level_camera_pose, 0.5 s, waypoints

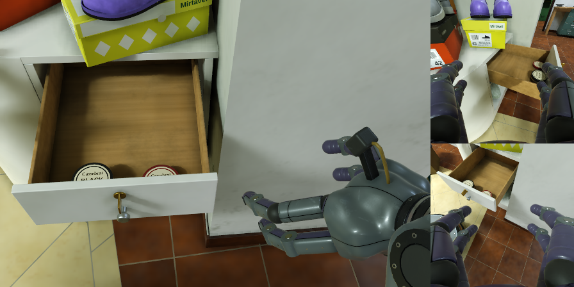R 143 471 255, -36 72 59, 82 -6 57, 116, tips 22 -70 176, 22 65 176, -22 65 176, -22 -65 176. L -425 547 472, 83 32 46, 48 1 -88, 151, tips 22 88 176, 22 -88 176, -22 -88 176, -22 88 176. Camera 749, 5 83 56, 100 -6 0
R536618314464572559582494557116t500500500i500500500m500500500r500500500 L394637368583532546548501412151t500500500i500500500m500500500r500500500

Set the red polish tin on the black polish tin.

R516621330485590541591496540088t500513501i500480500m500480500r500520500
